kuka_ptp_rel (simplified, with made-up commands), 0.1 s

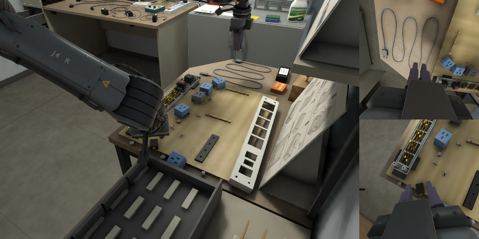R joints 14 45 -48 79 -73 -7 -27, 253 -244 65, -34 47 -82, 81 59 0, 39. L joints -21 -5 12 115 -5 -93 -8, 301 297 143, 0 0 -100, 0 -100 0, 10. Torso joints 647. Base. Camera 594 -638 531, -41 66 -63, 86 51 -3

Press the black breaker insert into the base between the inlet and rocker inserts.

R: PTP_REL {A1 -0.05, A2 0.00, A3 0.06, A4 0.02, A5 -0.02, A6 -0.03, A7 -0.01}
